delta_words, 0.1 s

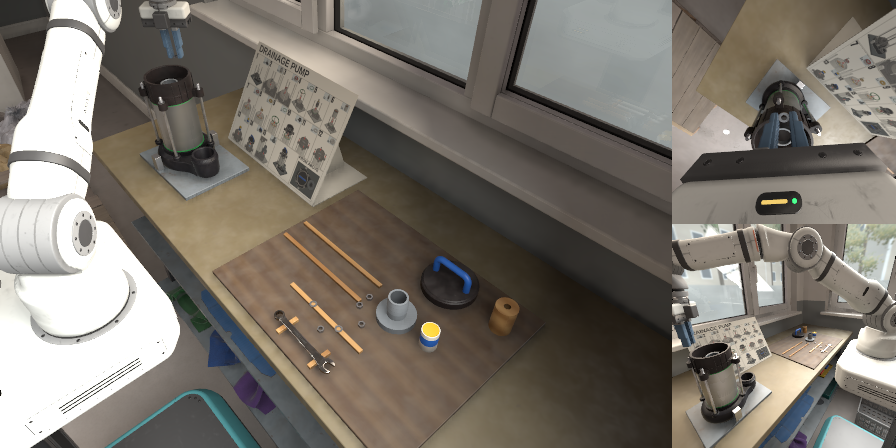R -421 517 1211, 0 100 1, 100 0 -6, 14. Base. Camera 809, 0 68 73, 100 1 0

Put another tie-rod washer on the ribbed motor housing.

R left 9 down 8 away 8 tipaway 0 close 2 B500500500
